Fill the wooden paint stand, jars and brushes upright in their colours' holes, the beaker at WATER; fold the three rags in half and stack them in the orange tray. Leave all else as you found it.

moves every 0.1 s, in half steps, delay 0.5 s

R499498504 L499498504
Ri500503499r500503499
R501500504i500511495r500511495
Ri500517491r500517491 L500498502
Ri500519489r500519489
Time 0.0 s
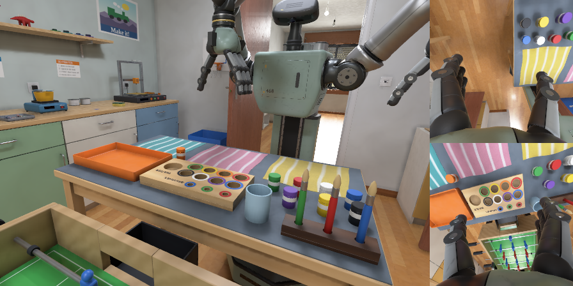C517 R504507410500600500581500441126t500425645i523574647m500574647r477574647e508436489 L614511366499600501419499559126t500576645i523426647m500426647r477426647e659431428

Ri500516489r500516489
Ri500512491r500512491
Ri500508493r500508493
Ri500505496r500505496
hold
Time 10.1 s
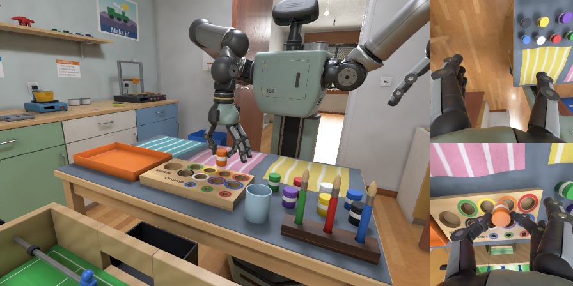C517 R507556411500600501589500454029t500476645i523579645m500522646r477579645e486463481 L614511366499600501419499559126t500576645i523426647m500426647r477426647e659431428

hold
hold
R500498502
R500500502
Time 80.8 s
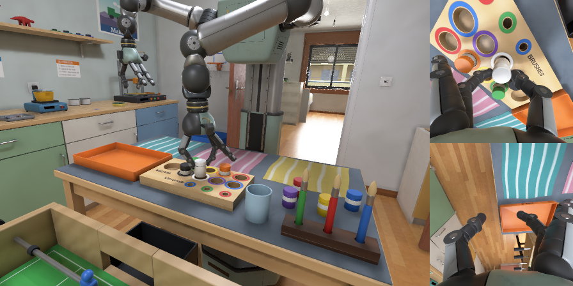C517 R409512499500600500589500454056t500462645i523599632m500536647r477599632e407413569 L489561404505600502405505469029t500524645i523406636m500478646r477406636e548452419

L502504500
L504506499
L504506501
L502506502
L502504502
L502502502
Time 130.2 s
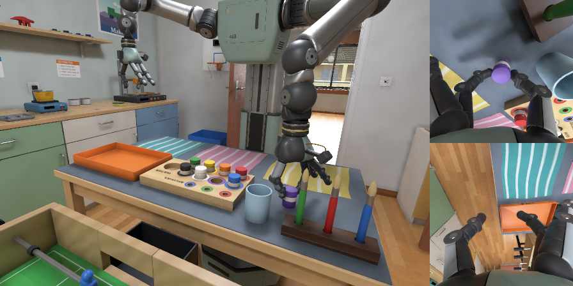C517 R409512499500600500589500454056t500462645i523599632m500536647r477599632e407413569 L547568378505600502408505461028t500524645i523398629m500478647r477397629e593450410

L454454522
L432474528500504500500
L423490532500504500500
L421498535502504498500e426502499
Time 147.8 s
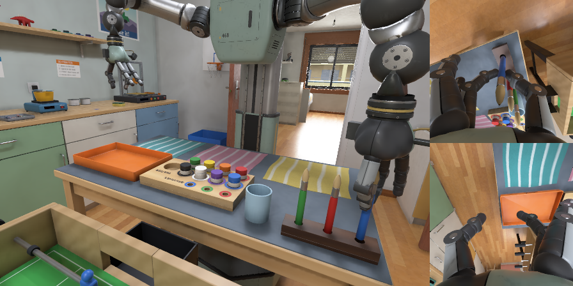C517 R401512487500600500589500454056t500462645i523599632m500536647r477599632e399414557 L567551339504600503422505438009t500515644i523423645m500489646r477422645e591444398

hold
hold
hold
L500494502
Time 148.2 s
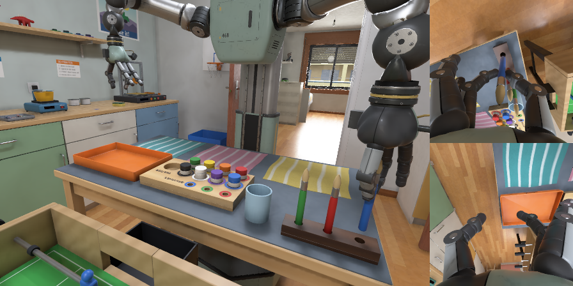C517 R401512487500600500589500454056t500462645i523599632m500536647r477599632e399414557 L567546339504600503422505438009t500515644i523423645m500489646r477422645e593441399

L500488502
L501476504
L501468506
L498462511
L492460520
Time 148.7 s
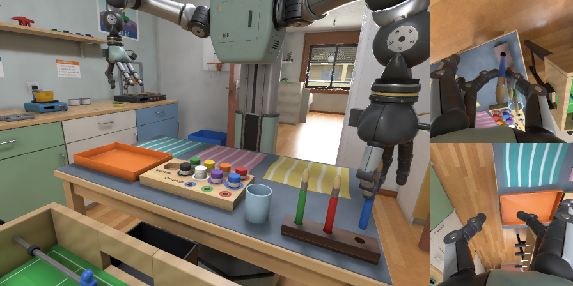C517 R401512487500600500589500454056t500462645i523599632m500536647r477599632e399414557 L567545339504600503422505438009t500515644i523423645m500489646r477422645e593441399

L482470539
L471484555
L460492564
L450496562
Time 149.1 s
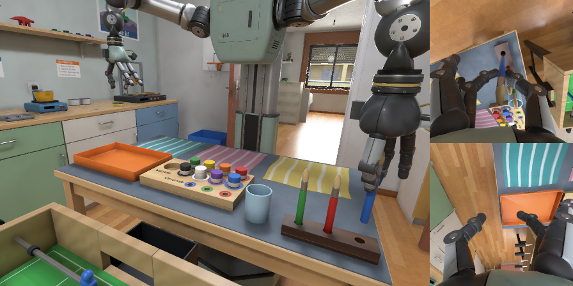C517 R401512487500600500589500454056t500462645i523599632m500536647r477599632e399414557 L567541339504600503422505438009t500515644i523423645m500489646r477422645e594439399

L440498553e483494495
L434498545e470494492
L429498539e461500490
L428498538e455502489
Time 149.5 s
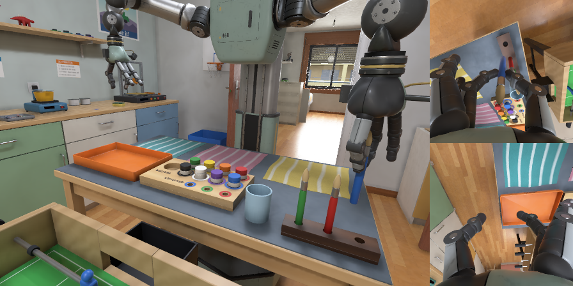C517 R401512487500600500589500454056t500462645i523599632m500536647r477599632e399414557 L564536346504600503422505438008t500515644i523423645m500489646r477422645e600435401

L428498538e453498489
L430500537
L428498536
L428498536
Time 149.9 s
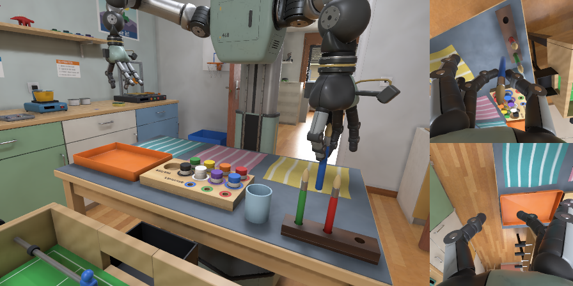C517 R401512487500600500589500454056t500462645i523599632m500536647r477599632e399414557 L551535357504600503422505438008t500515644i523423645m500489646r477422645e600434400

L430500537
L428498538
L430498537
L430498535
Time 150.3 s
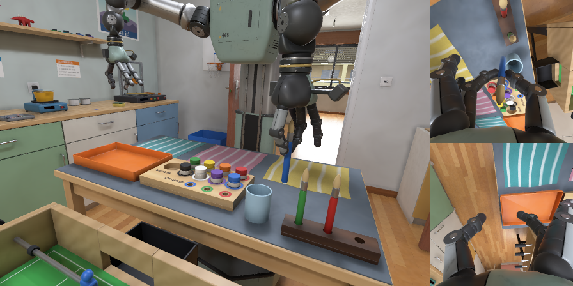C517 R400512487500600500589500454056t500462645i523599632m500536647r477599632e398414557 L536535365504600503422505438008t500515644i523423645m500489646r477422645e591434398

L430498535e433496504
L428500538e428484507
L430498537e430490508
L430496535e433500510
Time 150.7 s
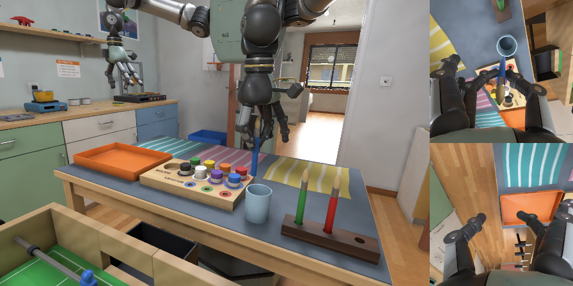C517 R400512487500600500589500454056t500462645i523599632m500536647r477599632e398414557 L520535373504600503422505438008t500515644i523423645m500489646r477422645e580434397

L432500537e431506514
L432502535
L443516528
L456532524
